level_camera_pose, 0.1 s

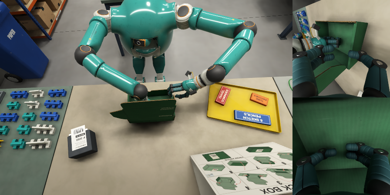R -73 787 311, 1 100 -1, 100 -1 3, 19, tips 0 -19 126, 12 17 127, -12 17 128. L 82 664 346, -70 71 -3, 71 70 2, 30, tips 0 24 130, 12 -23 131, -12 -23 130. Base. Camera 785, -8 89 45, 100 9 0
R482697328501600499600499503019t500500500i500500500m500500500 L521666337430571497571570502030t500500500i500500500m500500500 B500500500

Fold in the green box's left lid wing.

R481699328501600500600499503025t500497503i500503503m500503503 L521666336430571497571570502030
